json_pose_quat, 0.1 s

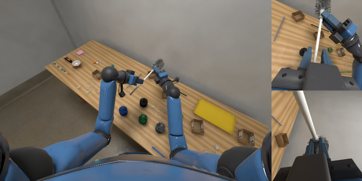R 644 -134 1189, 94 31 -13, 8 16 98, 15. L 530 -21 1209, 42 -61 -68, -59 -75 30, 30. Base. Head 0 55. Camera 103 0 1716, 57 0 -82, 0 -100 0
{"right": {"position": [0.644, -0.134, 1.189], "rotation": [0.419, 0.401, 0.636, 0.510], "gripper": 0.015}, "left": {"position": [0.530, -0.021, 1.209], "rotation": [0.257, 0.882, -0.247, 0.308], "gripper": 0.030}, "base": [0.000, 0.000, 0.000], "head": [-0.002, 0.960]}

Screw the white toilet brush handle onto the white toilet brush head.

{"right": {"position": [0.644, -0.135, 1.190], "rotation": [0.419, 0.401, 0.635, 0.510], "gripper": 0.000}, "left": {"position": [0.527, -0.006, 1.205], "rotation": [0.420, 0.851, -0.157, 0.275]}, "head": [-0.003, 0.960]}
